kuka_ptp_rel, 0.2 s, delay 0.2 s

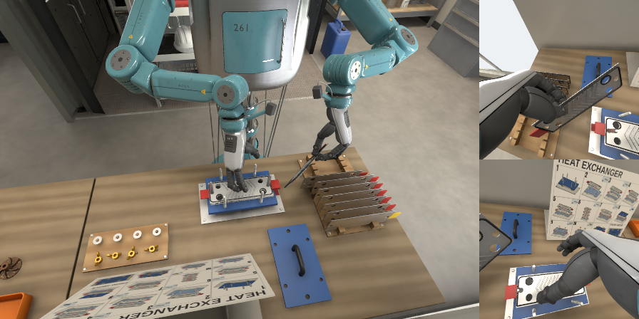R joints 61 27 -70 96 40 -84 104, 511 -80 190, -5 41 -91, 80 -52 -28, 87, tips 15 -4 124, 24 98 125, 6 98 125. L joints 59 35 -66 107 41 -87 112, 492 113 211, 1 -47 -88, -73 -60 32, 0, tips 15 -44 124, 24 -57 125, 6 -58 125. Torso joints 458. Base. Camera 885 -176 733, -61 11 -79, 16 99 2

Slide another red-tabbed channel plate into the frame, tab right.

R: PTP_REL {A1 -0.97, A2 -2.31, A3 5.82, A4 -2.58, A5 2.89, A6 -2.77, A7 10.98}
L: PTP_REL {A1 -0.68, A2 -6.98, A3 2.68, A4 -5.21, A5 -1.06, A6 -0.95, A7 10.58}
